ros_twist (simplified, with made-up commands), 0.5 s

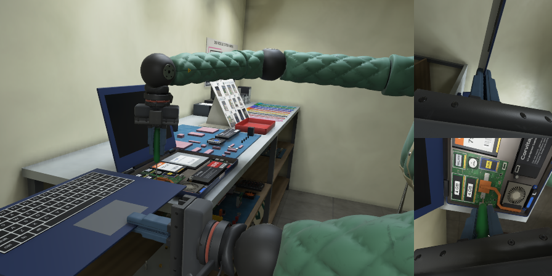R 808 292 108, -1 0 -100, -91 -41 1, 17. L 654 613 89, 100 0 0, 0 0 100, 3. Base. Camera 392 999 343, 35 -91 -23, -93 -37 6

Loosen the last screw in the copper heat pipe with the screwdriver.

right_twist: {linear: {x: 0.002, y: 0.000, z: 0.000}, angular: {x: 0.00, y: 0.00, z: -2.06}}
right_gripper: {position: 0.000}
left_twist: {linear: {x: 0.000, y: 0.000, z: 0.000}, angular: {x: 0.00, y: 0.00, z: 0.00}}
left_gripper: {position: 0.000}
cmd_vel: {linear: {x: 0.000, y: 0.000}, angular: {z: 0.000}}
